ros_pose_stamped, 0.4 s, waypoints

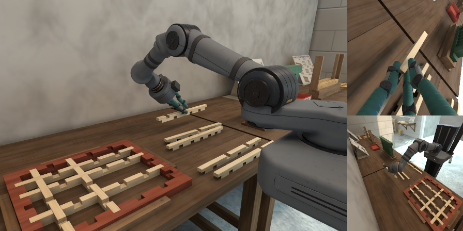R 680 -137 96, 3 -78 -63, 3 -63 78, 21. Base. Camera -52 596 397, 70 -64 -31, -67 -74 1
pose: {position: {x: 0.6801, y: -0.1369, z: 0.0962}, orientation: {x: 0.902, y: 0.022, z: 0.007, w: 0.431}}
gripper: {position: 0.0210}
base: {forward: 0.0000, left: 0.0000, turn_left: 0.000}

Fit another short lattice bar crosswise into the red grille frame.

pose: {position: {x: 0.6798, y: -0.1367, z: 0.0965}, orientation: {x: 0.902, y: 0.022, z: 0.007, w: 0.431}}
gripper: {position: 0.0093}
base: {forward: 0.0000, left: -0.0178, turn_left: 0.000}
